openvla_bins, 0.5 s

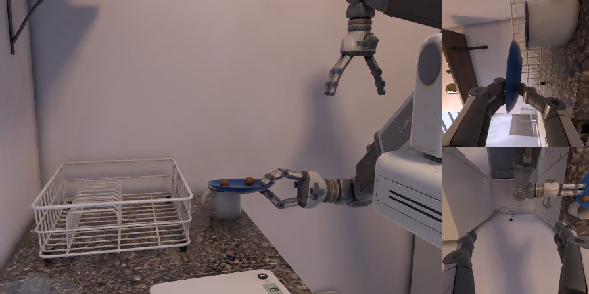R 355 -151 1083, 0 98 18, -98 4 -21, 126, tips 0 -75 146, 12 74 147, -12 74 147. L 109 96 993, -97 -8 -21, -9 100 2, 0, tips 0 10 145, 12 -6 146, -12 -6 147. Camera 372, 0 -98 -18

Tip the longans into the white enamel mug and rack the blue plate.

128 128 128 128 128 128 255 128 128 128 128 128 128 128 128 128 134 125 131 130 129 114 0 128 129 128 128 129 127 128 128 128
